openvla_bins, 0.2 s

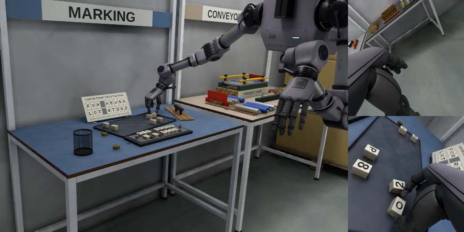R -123 -27 1864, -5 96 26, -79 12 -61, 20, tips 15 22 124, 23 71 125, 5 43 74, -11 40 66, -27 38 60. L 315 25 898, -5 97 25, 60 -17 78, 96, tips 15 12 123, 26 -105 124, 5 -106 125, -16 -106 122, -40 -102 103. Base. Camera 501, 5 -96 -26

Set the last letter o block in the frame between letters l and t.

128 131 129 128 128 128 38 128 131 128 128 125 128 128 128 128 128 128 128 128 128 128 128 128 128 128 128 128 255 128 128 128 128 128 128 128 128 128 128 128 128 128 128 128 128 128 128
